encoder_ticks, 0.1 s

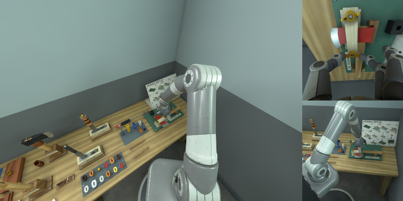R joints -1 41 16 111 -55 34 11, 587 82 106, 15 -15 -98, 83 55 4, 40, tips 0 -33 176, 30 95 176, 0 30 178, -30 95 176. Torso joints 807. Base. Camera 19 165 916, 68 7 -73, 10 -99 0
2038,2519,2231,3316,1426,2438,2172,40,0,-33,176,30,95,176,0,30,178,-30,95,176,807,0,0,2048

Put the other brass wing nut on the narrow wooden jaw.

2045,2521,2235,3313,1430,2440,2163,47,0,-38,176,30,98,175,0,35,178,-30,98,175,807,0,0,2048
